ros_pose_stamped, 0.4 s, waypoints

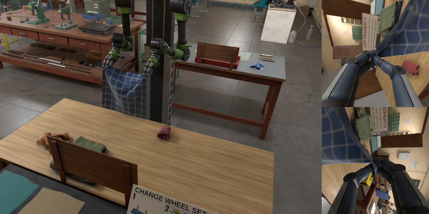R 498 -149 1160, 93 0 -36, 36 -1 93, 0, tips 0 -3 145, 12 3 147, -12 3 147. L 498 149 1160, 93 -1 -37, -37 0 -93, 0, tips 0 -1 143, 12 -4 148, -12 -1 145. Base. Camera 1833 748 1832, -80 -29 -53, -36 93 3
right_pose: {position: {x: 0.4979, y: -0.1491, z: 1.1598}, orientation: {x: 0.585, y: 0.581, z: 0.401, w: 0.399}}
right_gripper: {position: 0.0000}
right_thumb: {thumb_x: 0.0000, thumb_y: -0.0030, thumb_z: 0.1446}
right_index: {index_x: 0.0115, index_y: 0.0030, index_z: 0.1469}
right_middle: {middle_x: -0.0115, middle_y: 0.0028, middle_z: 0.1474}
left_pose: {position: {x: 0.4981, y: 0.1489, z: 1.1596}, orientation: {x: -0.583, y: 0.586, z: -0.400, w: 0.396}}
left_gripper: {position: 0.0000}
left_thumb: {thumb_x: 0.0000, thumb_y: -0.0014, thumb_z: 0.1427}
left_index: {index_x: 0.0115, index_y: -0.0041, index_z: 0.1479}
left_middle: {middle_x: -0.0115, middle_y: -0.0006, middle_z: 0.1452}
base: {forward: 0.0000, left: 0.0000, turn_left: 0.000}

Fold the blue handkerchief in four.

right_pose: {position: {x: 0.4964, y: -0.1509, z: 1.1264}, orientation: {x: 0.592, y: 0.589, z: 0.388, w: 0.390}}
right_thumb: {thumb_x: 0.0000, thumb_y: 0.0244, thumb_z: 0.1264}
right_index: {index_x: 0.0115, index_y: -0.0206, index_z: 0.1337}
right_middle: {middle_x: -0.0115, middle_y: -0.0216, middle_z: 0.1329}
left_pose: {position: {x: 0.4969, y: 0.1538, z: 1.1265}, orientation: {x: -0.590, y: 0.591, z: -0.387, w: 0.391}}
left_thumb: {thumb_x: 0.0000, thumb_y: -0.0242, thumb_z: 0.1267}
left_index: {index_x: 0.0115, index_y: 0.0213, index_z: 0.1329}
left_middle: {middle_x: -0.0115, middle_y: 0.0189, middle_z: 0.1338}
base: {forward: 0.0001, left: 0.0000, turn_left: 0.000}
